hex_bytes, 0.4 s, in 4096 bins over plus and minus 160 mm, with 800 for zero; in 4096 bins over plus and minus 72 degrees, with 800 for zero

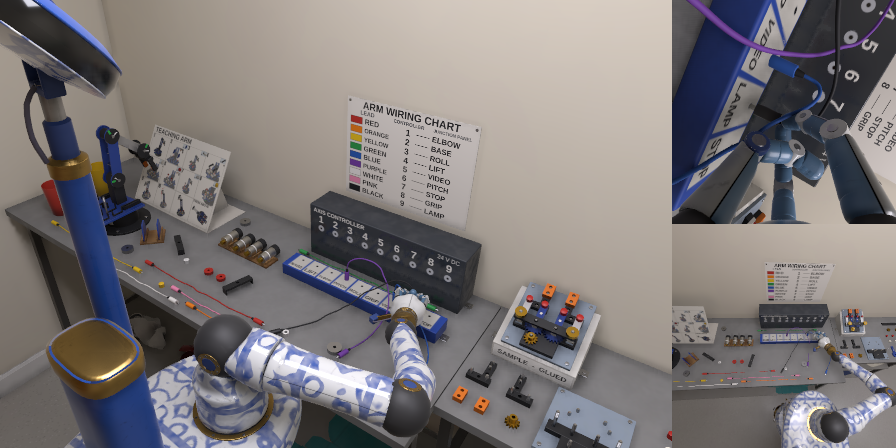R 219 955 1147, 24 32 92, 21 -94 27, 13, tips 0 28 102, 7 2 144, -7 3 144. Base. Camera 1841, 0 53 85, 100 -1 0

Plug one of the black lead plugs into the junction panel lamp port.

7ED79C8127F3804808FFF800800800800800800800800800800800800
